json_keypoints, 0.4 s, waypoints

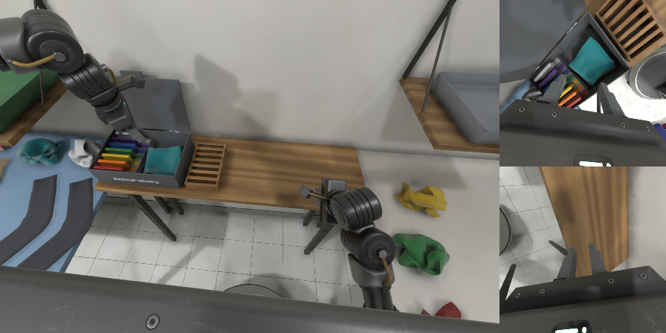R 447 -170 98, 56 9 -82, 83 0 56, 24. L 553 392 216, 24 0 -97, -80 -57 -20, 61. Base. Head 6 54. Camera 122 7 679, 58 6 -81, 10 -99 0
{"right": {"points": [380.0, -179.9, 196.8, 429.0, -169.6, 85.6, 465.1, -169.6, 110.1]}, "left": {"points": [524.3, 391.6, 332.0, 520.5, 368.4, 207.6, 585.2, 414.7, 223.4]}, "base": [0.0, 0.0, 0.000], "head": [0.100, 0.951]}

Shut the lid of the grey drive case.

{"right": {"points": [381.4, -180.1, 197.7, 428.9, -169.6, 85.8, 465.3, -169.7, 109.8]}, "left": {"points": [535.1, 400.6, 355.5, 543.9, 386.4, 232.0, 600.7, 416.5, 250.7]}, "base": [-0.7, 0.0, 0.000]}
